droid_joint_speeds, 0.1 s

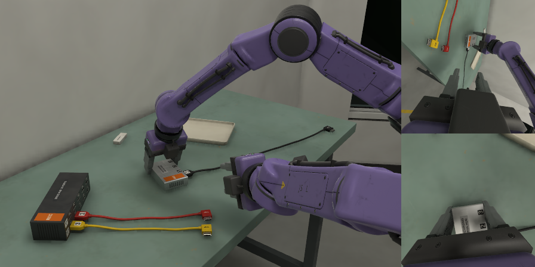R joints 127 16 -21 77 -7 -38 -111, 568 -550 21, 14 -37 -92, -94 -34 0, 64. L joints 115 -1 62 95 6 6 20, 441 -262 143, 19 -88 -44, 11 -43 90, 40. Torso joints 705. Camera 604 476 601, -12 -89 -43, -99 14 0

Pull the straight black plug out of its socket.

[0.06, -0.01, -0.01, 0.04, 0.00, -0.02, 0.00, 0.42, -0.11, 0.02, 0.05, -0.01, -0.07, 0.06, -0.05, 0.58, 0.000]
